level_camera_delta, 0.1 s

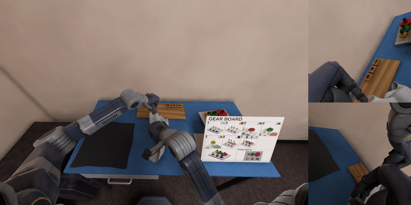R 1 531 280, -8 98 15, -44 -17 88, 0, tips 17 39 122, 24 55 125, 7 54 124, -10 43 56, -22 42 51. L 4 527 460, 11 98 14, -61 18 -77, 0, tips 14 -30 124, 18 -43 123, 6 -45 63, -10 -43 56, -22 -42 51. Base. Head 0 46. Camera 1618, 0 72 70, 100 0 0

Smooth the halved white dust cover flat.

R503466500504500502499t500510496i498492497m499495498r500500500l500500500 L503468500503500498501t503482495i503515492m500500500r500500500l501501501 B500500500
